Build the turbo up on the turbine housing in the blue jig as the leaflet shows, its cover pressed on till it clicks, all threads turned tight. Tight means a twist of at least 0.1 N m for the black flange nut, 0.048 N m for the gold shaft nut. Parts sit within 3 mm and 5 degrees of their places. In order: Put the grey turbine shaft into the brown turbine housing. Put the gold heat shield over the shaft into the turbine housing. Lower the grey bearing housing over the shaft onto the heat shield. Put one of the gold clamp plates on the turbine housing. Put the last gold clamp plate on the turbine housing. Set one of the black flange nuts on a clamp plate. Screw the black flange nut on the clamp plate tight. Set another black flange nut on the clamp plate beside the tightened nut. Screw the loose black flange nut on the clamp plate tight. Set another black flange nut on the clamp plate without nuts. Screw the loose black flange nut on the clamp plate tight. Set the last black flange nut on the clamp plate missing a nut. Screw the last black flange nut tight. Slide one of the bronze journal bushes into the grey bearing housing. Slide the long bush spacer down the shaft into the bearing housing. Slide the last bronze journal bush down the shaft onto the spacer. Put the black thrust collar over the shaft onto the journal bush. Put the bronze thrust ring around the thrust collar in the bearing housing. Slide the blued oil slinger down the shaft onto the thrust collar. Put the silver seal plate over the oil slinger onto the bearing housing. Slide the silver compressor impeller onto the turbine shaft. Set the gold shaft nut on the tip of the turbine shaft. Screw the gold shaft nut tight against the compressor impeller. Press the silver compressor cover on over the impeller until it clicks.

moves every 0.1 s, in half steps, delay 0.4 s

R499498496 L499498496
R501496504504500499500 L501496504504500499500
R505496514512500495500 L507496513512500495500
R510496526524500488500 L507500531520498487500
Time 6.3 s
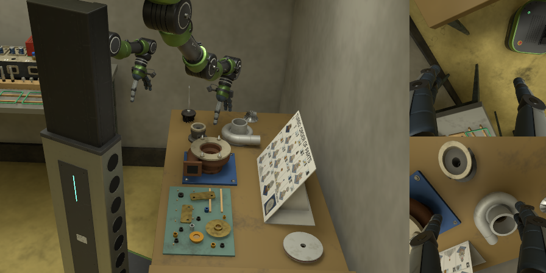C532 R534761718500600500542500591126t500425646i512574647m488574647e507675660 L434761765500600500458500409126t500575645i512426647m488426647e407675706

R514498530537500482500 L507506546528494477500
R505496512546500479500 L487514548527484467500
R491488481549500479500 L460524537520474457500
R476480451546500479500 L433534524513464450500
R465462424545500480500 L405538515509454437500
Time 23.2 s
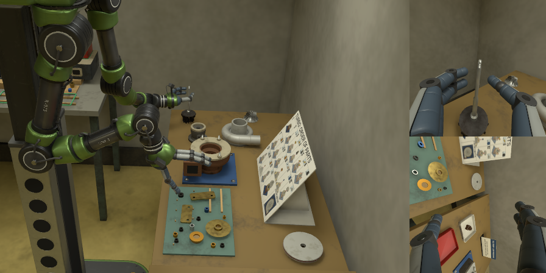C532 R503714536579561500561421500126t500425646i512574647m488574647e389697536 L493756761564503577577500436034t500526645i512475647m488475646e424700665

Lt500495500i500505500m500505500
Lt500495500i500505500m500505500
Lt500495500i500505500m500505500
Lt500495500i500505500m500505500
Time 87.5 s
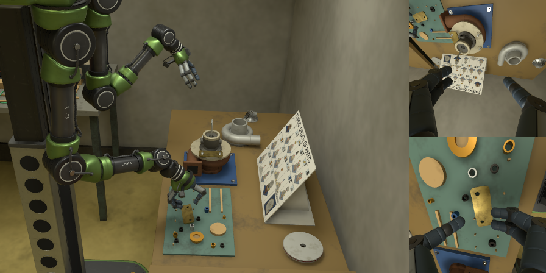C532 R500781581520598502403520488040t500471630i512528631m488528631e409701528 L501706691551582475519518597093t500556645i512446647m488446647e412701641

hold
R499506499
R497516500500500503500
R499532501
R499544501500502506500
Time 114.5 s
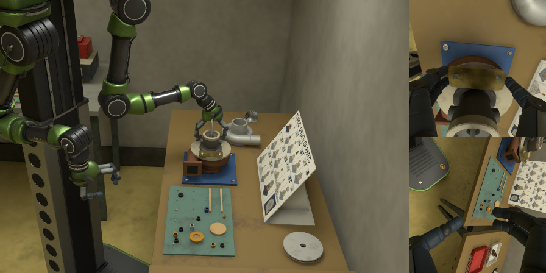C532 R436740549555577533567436537046t500468630i512531631m488531631e340692576 L522765675501600500600499500099t500557645i512441647m488442646e426707638

hold
hold
hold
L500498500
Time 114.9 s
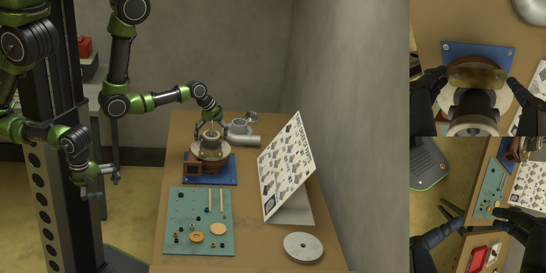C532 R436740549555577533567436537046t500468630i512531631m488531631e340692576 L522765675501600500600499500110t500563645i512437647m488437647e426707638

L500492500
L500484500
L500472500
L500464500
L500466500
L500472500
L500484500
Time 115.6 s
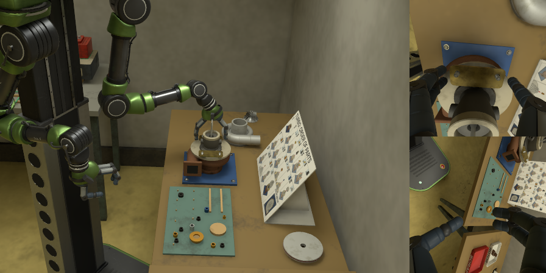C532 R436740549555577533567436537046t500468630i512531631m488531631e340692576 L522763675501600500600499500110t500564645i512437647m488437647e426707638

hold
hold
hold
hold
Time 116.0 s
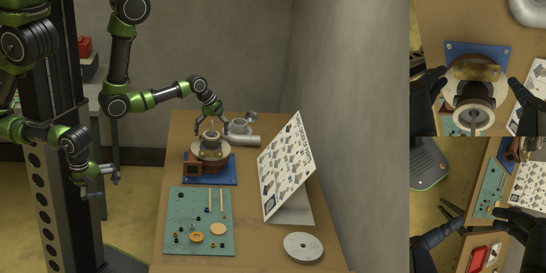C532 R436740549555577533567436537046t500468630i512531631m488531631e340692576 L522758675501600500600499500110t500564645i512437647m488437647e426707638

Lt500502500i500498500m500498500
Lt500505500i500495500m500495500
Lt500509500i500491500m500491500
Lt500509500i500491500m500491500
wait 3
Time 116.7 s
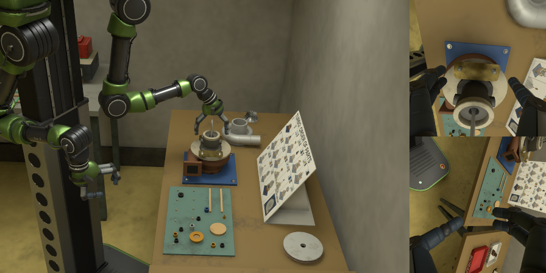C532 R436740549555577533567436537046t500468630i512531631m488531631e340692576 L522757675501600500600499500114t500566645i512435647m488435647e426707638

hold
L497482497500506500500t500495500i500504500m500504500
L497462494500514500500t500487500i500512500m500512500
L498426489501528501500i500512500m500512500
L499396484501538501500t500489500i500511500m500511500
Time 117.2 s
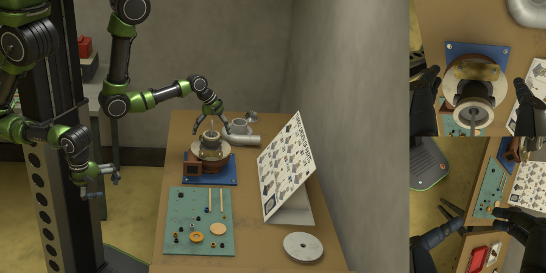C532 R436740549555577533567436537046t500468630i512531631m488531631e340692576 L522757675501600500600499500126t500575645i512426647m488426647e426707638

L499372482501546501500t500488500i500511500m500511500
L497366476501550501500t500488500i500511500m500511500
L494382459501554501500t500489500i500511500m500511500
L492406433501556501500t500489497i500511499m500511499
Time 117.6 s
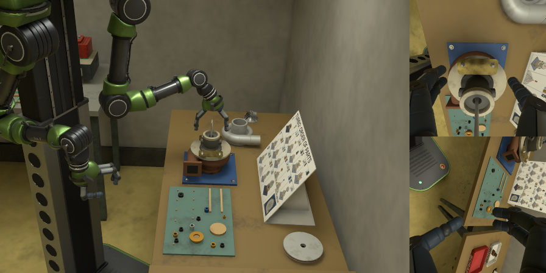C532 R436740549555577533567436537046t500468630i512531631m488531631e340692576 L521749674500600501599500489109t500563646i512438647m488438647e426707638

L489440403501556501500t500488493i500511495m500511495
L486468379500554503500t500487488i500512490m500512490
L484488362500554503500t500487486i500513485m500513485
L483496355500554503500t500489490i500511488m500511488
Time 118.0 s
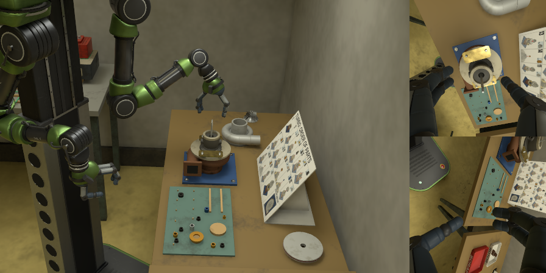C532 R436740549555577533567436537046t500468630i512531631m488531631e340692576 L521728669500600502592500460083t500550646i512450647m488450647e433709642

L483500352500554500500t500490495i500510493m500510493
L483500352500554500500t500490499i500510498m500510498
L483502352499554501500t500494500i500511500m500511500
L484502354499554501500t500495500i500505500m500505500
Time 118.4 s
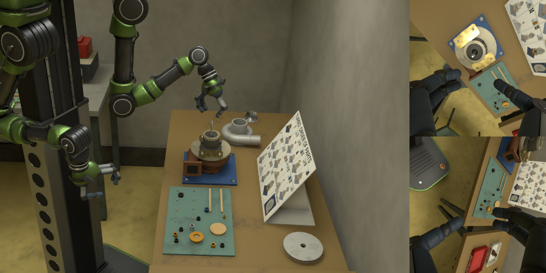C532 R436740549555577533567436537046t500468630i512531631m488531631e340692576 L519722648500600504574502433050t500534633i512467635m488467635e432709644

L485502352499554501500t500495500i500505500m500505500
L483502352500554503500t500497499i500501499m500501499
L483504352500554503500t500497500i500502500m500503500
L483510355500556503500t500497498i500503499m500502499
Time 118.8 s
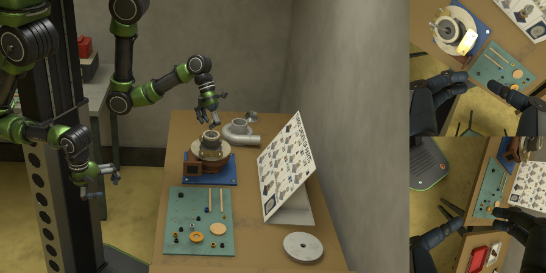C532 R436740549555577533567436537046t500468630i512531631m488531631e340692576 L516722623501600505549504413028t500524630i512478631m488478631e432709648

L486530371499556501500t500499500i500501500m500500501
L487556392499558501500m500501500
L491590426499556501500
L493616454500556500500
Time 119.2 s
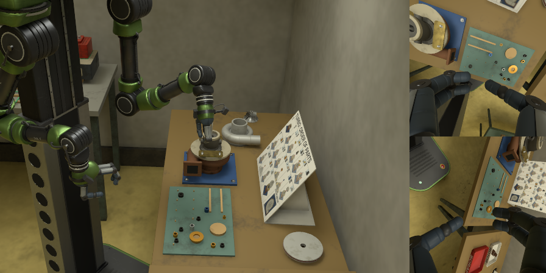C532 R436740549555577533567436537046t500468630i512531631m488531631e340692576 L513723598502600506518505402022t500520629i512481631m488481631e442709648

L495636477501554501500
L495642486501554501500
L498644489500554503500
L498644489499554501500
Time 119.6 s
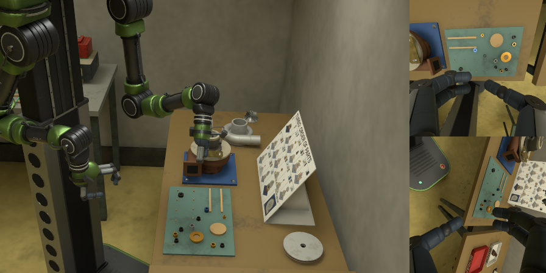C532 R436740549555577533567436537046t500468630i512531631m488531631e340692576 L511733581503600505484506401020t500519629i512482630m488482631e449709643

L498640489500552500500
L496632490500548500500
L497604491500538500500
L497572494500528500500
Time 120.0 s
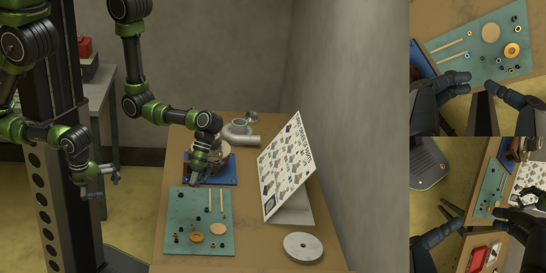C532 R436740549555577533567436537046t500468630i512531631m488531631e340692576 L510757578503600506453507412020t500519629i512482630m488482631e449709643

L499538499499516499500
hold
hold
L499498501500500500500
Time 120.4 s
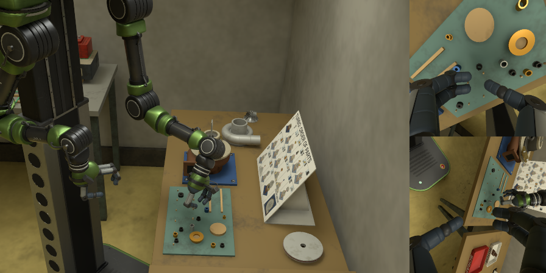C532 R436740549555577533567436537046t500468630i512531631m488531631e340692576 L510779576504600505432507427020t500519629i512482630m488482631e453709640

hold
L500500500
L500508500
L500518500
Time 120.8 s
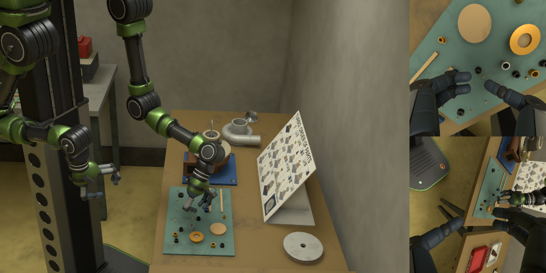C532 R436740549555577533567436537046t500468630i512531631m488531631e340692576 L510782576505600504428507431020t500519629i512482630m488482631e454709639

L499534501
L499546501
L499550501
L500546500501500499500
L500534500
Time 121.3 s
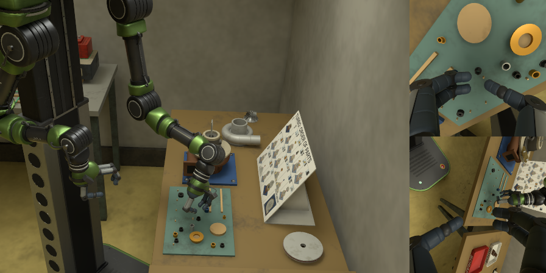C532 R436740549555577533567436537046t500468630i512531631m488531631e340692576 L510784576505600505428507431020t500519629i512482630m488482631e455708638

L499522501
L499510501
hold
hold
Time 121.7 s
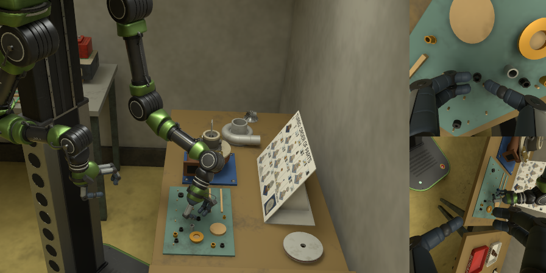C532 R436740549555577533567436537046t500468630i512531631m488531631e340692576 L510792576505600505428507431020t500519629i512482630m488482631e457708637

Lt500501501
hold
Lt500497501i500504500m500504500
Lt500496501i500505500m500505500
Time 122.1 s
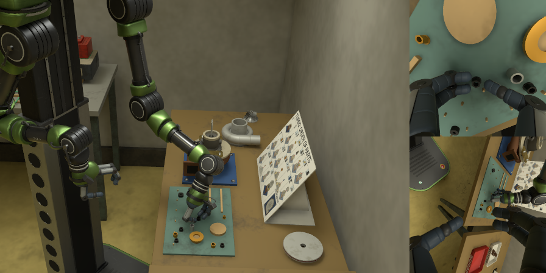C532 R436740549555577533567436537046t500468630i512531631m488531631e340692576 L510795575505600505428507431020t500518629i512482630m488482631e457708636

Lt500496500m500505500
Lt500495500i500505500m500505500
Lt500495500i500505500m500505500
Li500505500m500505500
Lt500496501i500505500m500505500
Lt500500501i500501500m500501500
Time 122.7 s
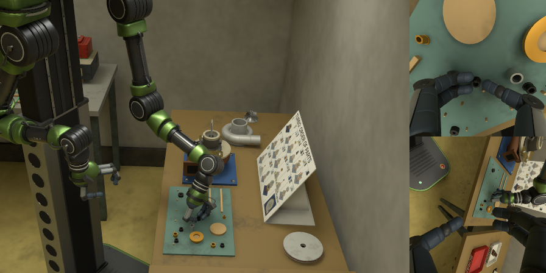C532 R436740549555577533567436537046t500468630i512531631m488531631e340692576 L510795575505600505428507431012t500515629i512486630m488486631e457708636

Lt500499499i500501499m500501499
hold
hold
hold
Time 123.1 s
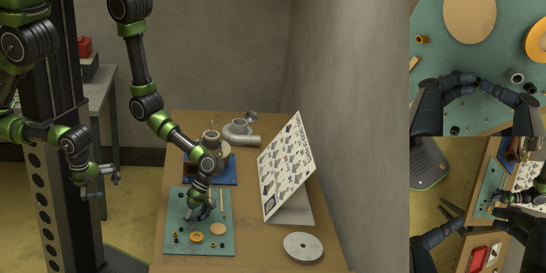C532 R436740549555577533567436537046t500468630i512531631m488531631e340692576 L510795575505600505428507431003t500511629i512490631m488491631e457708636

L499496501
L499490501
L500476500499504499500
L500464500499508496500
L499462499496522487500
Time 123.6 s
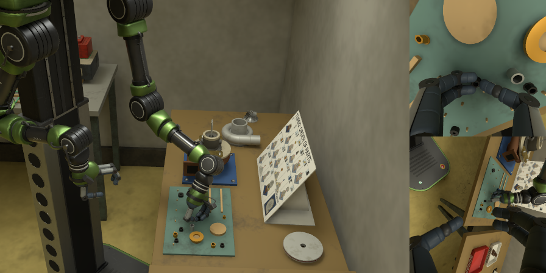C532 R436740549555577533567436537046t500468630i512531631m488531631e340692576 L510795576505600505428507431004t500511629i512490631m488491631e457708636

L494466500494538479500
L487470501491554467500
L481472504487566460500
L474472508486574456500
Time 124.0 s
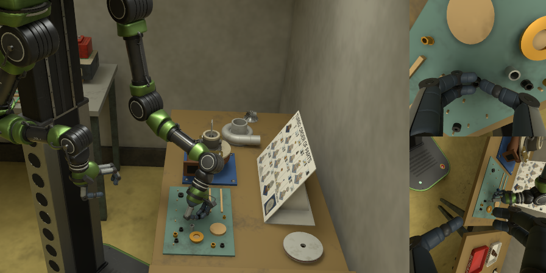C532 R436740549555577533567436537046t500468630i512531631m488531631e340692576 L510792575506600505427508432004t500511629i512490631m488491631e456708637

L473470509487578454500
L476472509489578456500
L480474508493580457500
L481478506496582460500
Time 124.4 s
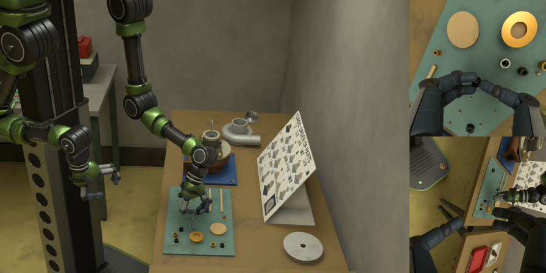C532 R436740549555577533567436537046t500468630i512531631m488531631e340692576 L509786575523597496413519454004t500511629i512490631m488491631e449709642

L483478505500582462500
L481478504503582465500
L481476504504584466500
L483476505505584468500
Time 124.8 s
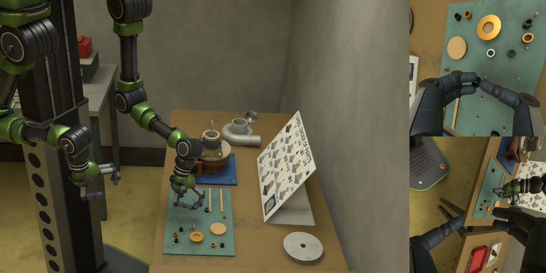C532 R436740549555577533567436537046t500468630i512531631m488531631e340692576 L506781576541587473409541495004t500511629i512490631m488491631e439709652

L483476505508584468500
L484476504511584468500
L484476504512584469500
L486476502514584471500
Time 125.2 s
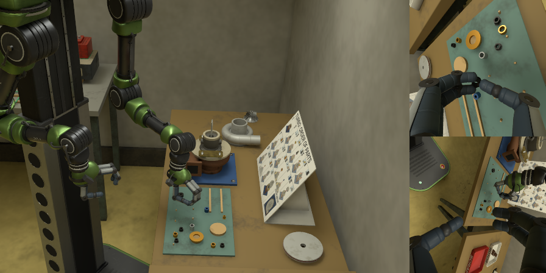C532 R436740549555577533567436537046t500468630i512531631m488531631e340692576 L503777576541578453428559537004t500511629i512490631m488491631e434708657

L486476502517584471500
L487476501519584471500
L486476499522584474500
L486474499524584475500
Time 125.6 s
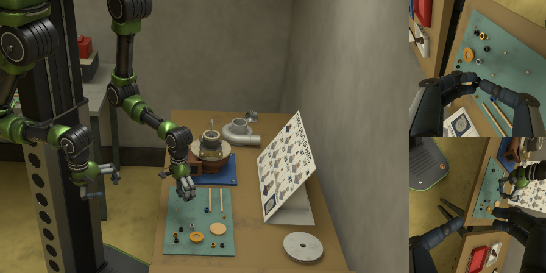C532 R436740549555577533567436537046t500468630i512531631m488531631e340692576 L500773577527575439468567567004t500511629i512490631m488491631e431708660

L486474499526584475500
L486476499526584475500
L487476498529584476500
L486478497531582477500
